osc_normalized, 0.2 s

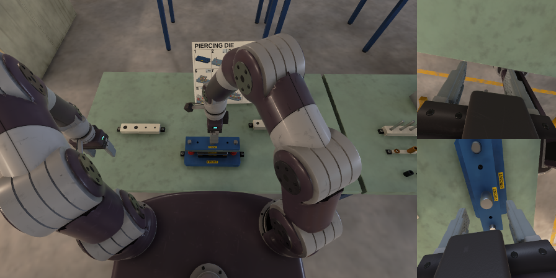R 406 -22 1061, -1 -1 -100, -100 2 1, 63. L 329 384 1053, -1 -1 -100, 0 -100 1, 63. Base. Head -1 61. Camera 5 8 1733, 48 -1 -88, -1 -100 1

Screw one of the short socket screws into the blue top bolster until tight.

[-0.003, 0.000, 0.001, 0.000, 0.000, 0.000, -0.34, -0.003, 0.000, 0.001, 0.000, 0.000, 0.000, -0.34, 0.056, -0.183, 0.002, 0.000, 0.000]
